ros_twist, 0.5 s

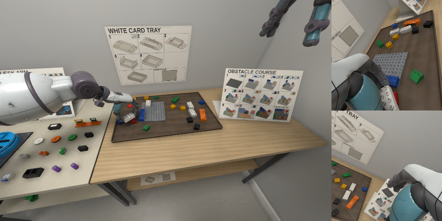R 601 -296 467, 0 0 -100, 100 0 0, 119, tips 21 -14 152, 30 130 154, 6 130 155. L 680 223 81, -1 0 -100, -73 68 0, 58, tips 21 -18 153, 29 -96 155, 6 -97 154. Base. Head 2 41. Camera 245 3 505, 75 2 -66, 3 -100 0

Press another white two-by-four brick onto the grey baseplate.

right_twist: {linear: {x: 0.000, y: 0.000, z: 0.000}, angular: {x: 0.00, y: 0.00, z: 0.00}}
right_gripper: {position: 0.119}
right_thumb: {thumb_x: 0.000, thumb_y: 0.000, thumb_z: 0.000}
right_index: {index_x: 0.000, index_y: 0.000, index_z: 0.000}
right_middle: {middle_x: 0.000, middle_y: 0.000, middle_z: 0.000}
left_twist: {linear: {x: 0.173, y: -0.037, z: 0.001}, angular: {x: 0.01, y: 0.01, z: 0.81}}
left_gripper: {position: 0.043}
left_thumb: {thumb_x: 0.000, thumb_y: 0.000, thumb_z: 0.000}
left_index: {index_x: 0.000, index_y: 0.000, index_z: 0.000}
left_middle: {middle_x: 0.000, middle_y: 0.000, middle_z: 0.000}
cmd_vel: {linear: {x: 0.000, y: 0.000}, angular: {z: 0.000}}
head: {pan: 0.00, tilt: 0.00}
